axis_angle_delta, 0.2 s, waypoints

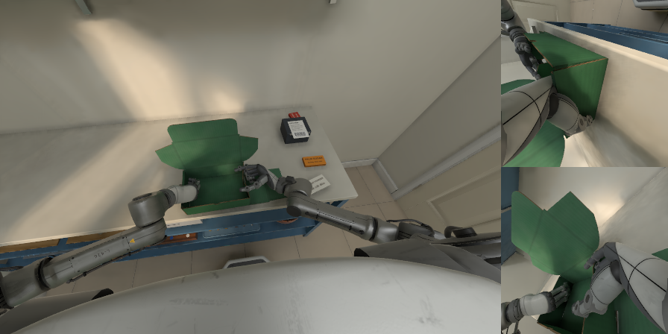R 468 -18 881, -10 99 -9, 99 9 -10, 51, tips 11 5 134, 18 97 136, 7 47 79, -11 44 70. L 496 205 832, 79 22 -57, -2 94 33, 7, tips 17 -41 132, 24 -67 135, 7 -62 135, -11 -64 131. Base. Head -8 56. Camera 120 -10 1478, 55 -8 -83, -14 -99 0

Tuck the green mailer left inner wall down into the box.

right position: 0.0 0.0 -0.5; rotation: 0.12 0.98 0.18 0.2; gripper: 5.4; thumb: 0.0 -0.2 0.0; index: -0.2 0.1 -0.1; middle: 0.0 0.0 0.0; ring: 0.0 0.0 0.0
left position: 0.2 0.5 -0.7; rotation: 0.91 -0.37 0.21 6.0; gripper: 0.1; thumb: 0.0 -0.7 -0.2; index: -0.1 0.6 -0.1; middle: 0.0 0.4 -0.1; ring: 0.0 0.0 0.0
head: 0.0 -0.2
